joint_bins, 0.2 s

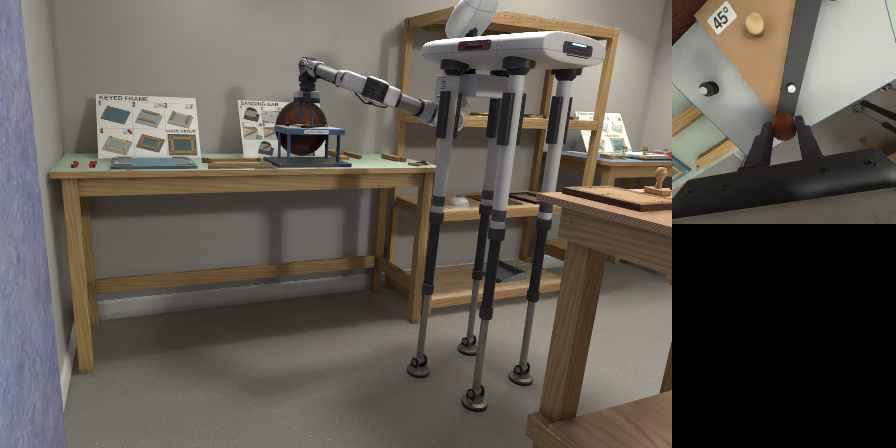R joints -81 105 81 72 78 103 43, 669 412 1018, 0 0 -100, -58 -81 0, 31. Torso joints 568. Base. Camera -1113 1621 1111, 76 -60 -25, -61 -79 5

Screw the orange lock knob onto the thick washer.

129 125 124 128 132 131 208 0 128 128 128 128
